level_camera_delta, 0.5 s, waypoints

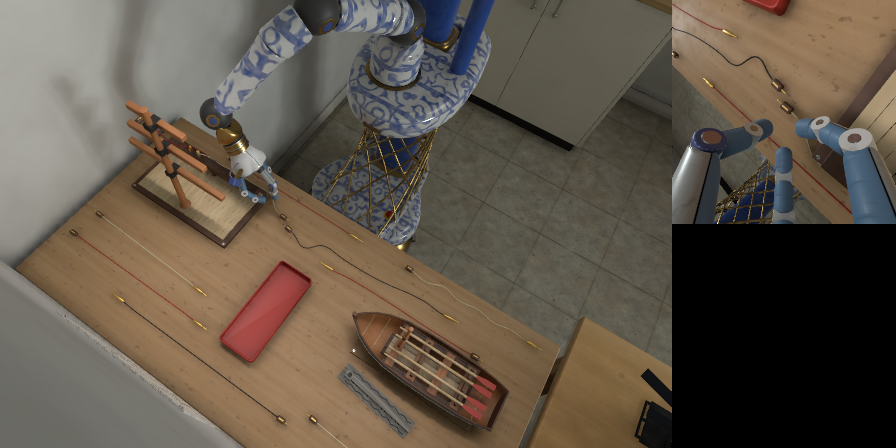R -117 1072 653, 45 82 -35, -65 57 50, 26, tips 0 -21 147, 18 10 146, -18 10 147. Base. Camera 1152, 5 88 47, 100 -6 0

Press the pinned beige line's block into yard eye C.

R509517493t500500500i501500500m500500499
